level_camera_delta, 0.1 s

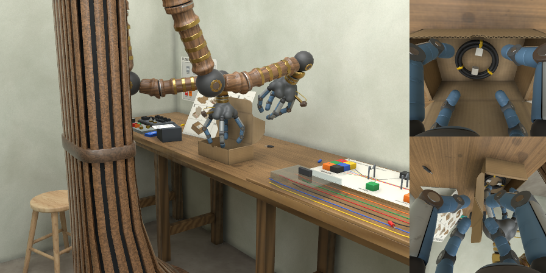R 278 364 1982, -42 80 42, -91 -39 -16, 44, tips 0 -32 179, 32 0 179, 0 32 179, -32 0 179. L 85 509 2058, 4 100 4, -99 4 14, 110, tips 0 65 178, 65 1 179, 0 -65 179, -65 0 178. Base. Camera 594, 0 23 97, 100 1 0

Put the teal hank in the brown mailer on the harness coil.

R500500500500500500501t500500500i500500500m500500500r500500500 L484458493502500497501t500501500i500499500m500499500r500501500 B500500500
